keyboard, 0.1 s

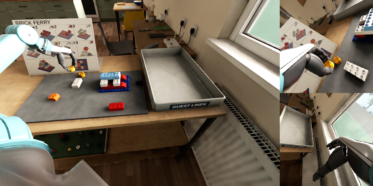R 284 77 132, 0 100 0, 56 0 83, 96, tips 15 -12 123, 21 106 124, 4 106 125. L -376 343 538, 0 100 1, -40 0 -92, 24, tips 16 -27 124, 22 -66 125, 4 -66 126. Base. Camera 427, 0 71 70, 100 0 0

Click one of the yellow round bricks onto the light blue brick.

L> d18 r6 s3 e5 x15
